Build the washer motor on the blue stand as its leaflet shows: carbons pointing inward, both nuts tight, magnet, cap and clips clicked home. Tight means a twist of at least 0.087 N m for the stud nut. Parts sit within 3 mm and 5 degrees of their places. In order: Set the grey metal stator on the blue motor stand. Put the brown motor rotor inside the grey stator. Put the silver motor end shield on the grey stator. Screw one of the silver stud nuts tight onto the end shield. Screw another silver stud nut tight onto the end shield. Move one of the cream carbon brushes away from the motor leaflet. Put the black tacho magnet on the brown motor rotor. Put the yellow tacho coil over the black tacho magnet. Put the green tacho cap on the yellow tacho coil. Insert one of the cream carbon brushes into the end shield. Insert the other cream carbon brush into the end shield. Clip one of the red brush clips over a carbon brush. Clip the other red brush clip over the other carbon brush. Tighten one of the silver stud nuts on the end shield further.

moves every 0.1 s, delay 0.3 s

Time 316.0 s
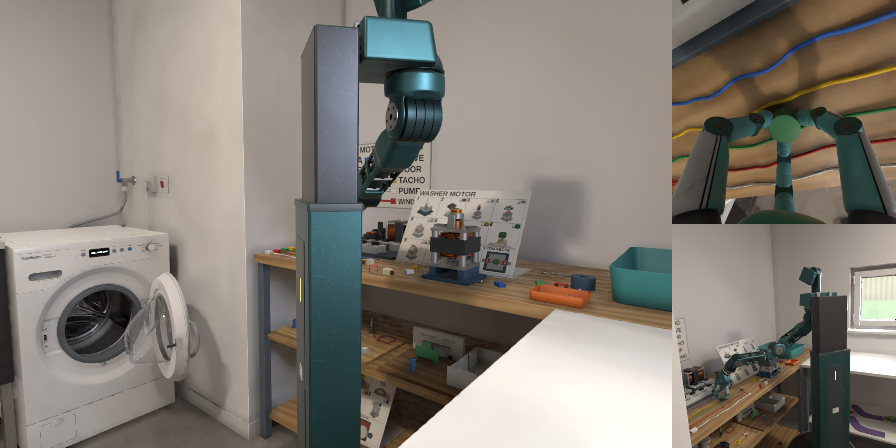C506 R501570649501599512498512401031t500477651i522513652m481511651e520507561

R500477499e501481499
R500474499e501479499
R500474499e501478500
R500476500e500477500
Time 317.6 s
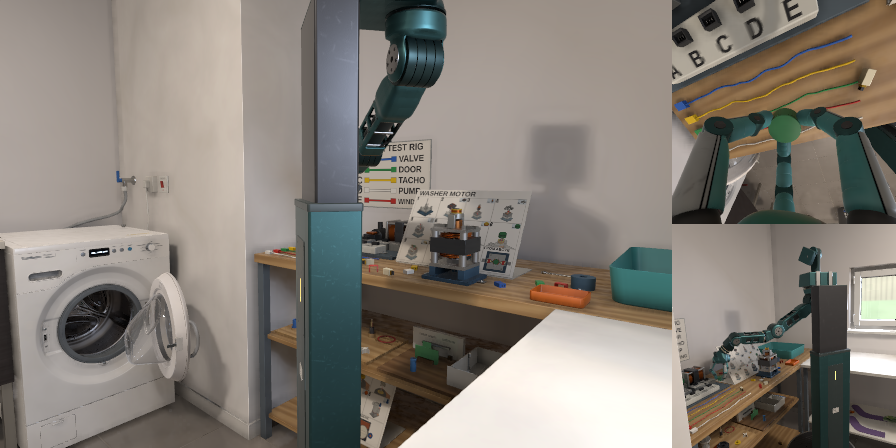C506 R501536648501599512498512401031t500477651i522513652m481511651e520476561

R500483500e500478501
R500489500e500481501
Re500490500
hold
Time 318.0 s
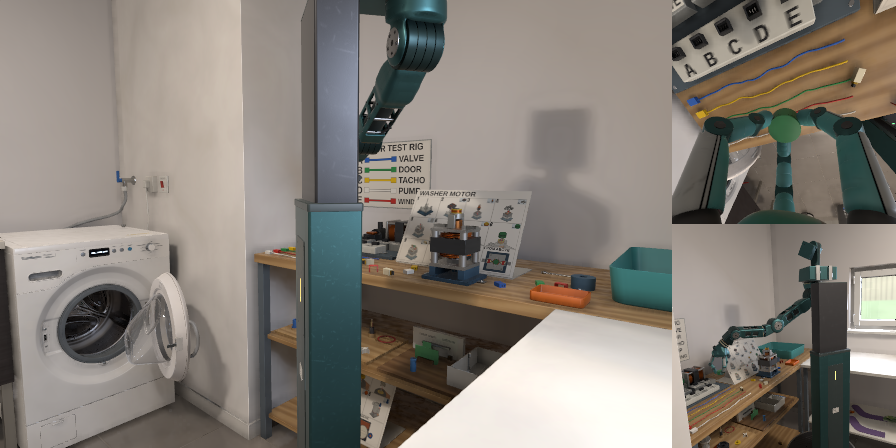C506 R501527649501599512498512401031t500477651i522513651m481511651e520468561

hold
hold
R502499499i469481479m530484480
R513500496499503499500i469481479m530484480
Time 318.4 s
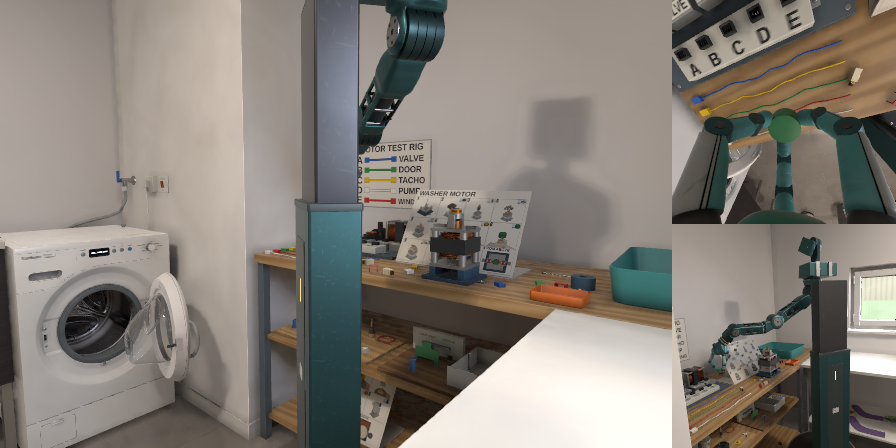C506 R501525649501599512498512401031t500477651i522513652m481511651e520463561

R525502491497506498500m530484481
R538503485496509498500
R546502480495511497500
R551501473494513497500
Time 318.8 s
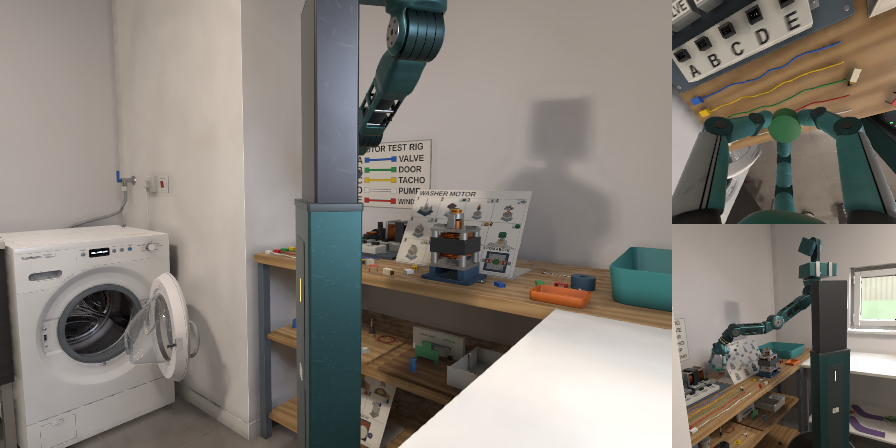C506 R503525648501599512496512401031t500477651i522513651m481511651e521464561

R553500468494514497500
R553498463494514498500
R552496461495514498500
R550493459495515499500i469481479m530484481
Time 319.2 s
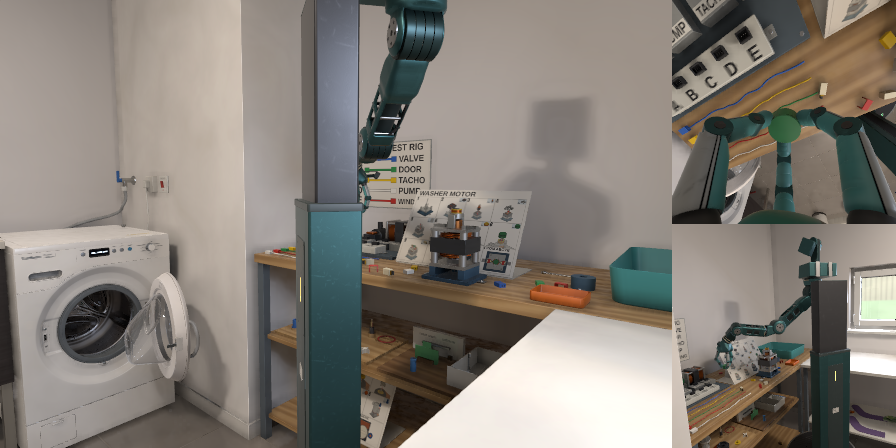C506 R520526640506600505482506402031t500477651i522513651m481511651e528474556

R547491458496515499500i469481479m530484481
R545489456497515500500i469481479m530484481
R543488454498515500500i469481479m530484481
R542486452498515500500i469481479m530484481
